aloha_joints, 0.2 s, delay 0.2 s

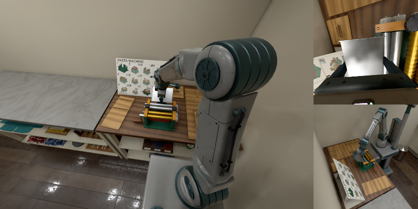R joints -22 16 6 113 -19 34 131, 529 197 153, 35 0 -94, -94 0 -35, 101. Torso joints 509. Base. Camera 1 161 657, 65 9 -75, 14 -99 0
[-0.379, 0.283, 0.101, 1.972, -0.333, 0.590, 2.285, 0.92, 0.509, 0.000, 0.000, 0.000]

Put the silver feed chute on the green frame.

[-0.367, 0.290, 0.115, 1.979, -0.351, 0.575, 2.305, 0.84, 0.508, 0.000, 0.000, 0.000]
